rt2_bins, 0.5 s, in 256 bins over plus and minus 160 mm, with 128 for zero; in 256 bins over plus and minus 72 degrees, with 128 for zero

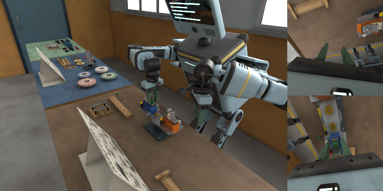R 446 -11 162, 0 -1 -100, 100 1 0, 35. L 433 319 229, 1 1 -100, -47 -88 -1, 43. Base. Camera 962 802 701, -44 -77 -47, -86 51 -3

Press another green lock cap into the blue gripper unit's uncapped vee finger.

0 128 122 167 128 128 128 174 128 128 128 128 128 128 156 128 128 128
